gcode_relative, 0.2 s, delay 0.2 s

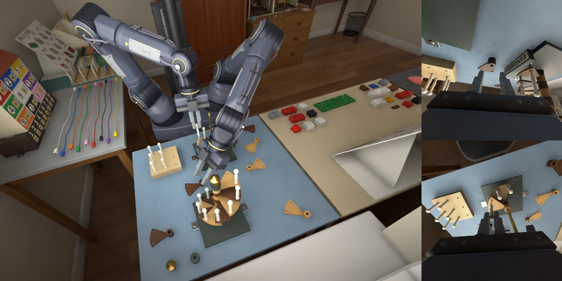R 378 -45 884, 17 -2 -99, 17 99 0, 9. L 538 -88 789, 19 -57 -80, 95 31 0, 36. Base. Camera 919 -126 1363, -67 16 -72, 32 94 -9

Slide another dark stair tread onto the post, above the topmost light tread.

T1 G91 G1 X-2.5 Y1.6 Z-3.6 A0.0 B-0.5 C0.0 S0.0
T2 G91 G1 X0.5 Y-0.1 Z-11.3
